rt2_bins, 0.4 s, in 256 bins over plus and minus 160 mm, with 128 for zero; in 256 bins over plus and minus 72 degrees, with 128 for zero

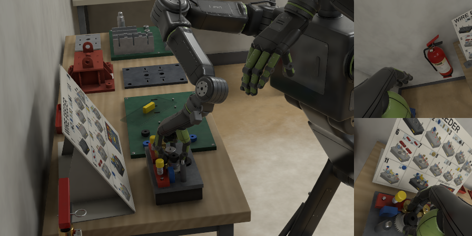R 468 -82 964, -1 0 -100, 70 -72 -1, 30, tips 15 25 124, 24 69 125, 6 69 126, -9 40 66, -22 39 60. L 404 212 1278, 0 0 -100, -100 0 0, 96, tips 15 12 123, 21 -106 124, 4 -106 125, -13 -107 122, -28 -104 102. Base. Camera 1109 1028 1766, -45 -76 -47, -85 53 -4

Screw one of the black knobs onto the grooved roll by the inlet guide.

0 126 128 128 127 128 215 177 128 128 128 128 128 128 128 128 128 128 128 128 128 128 128 128 128 128 128 128 128 0 128 128 128 128 128 128 128 128 128 128 128 128 128 128 128 128 128 128
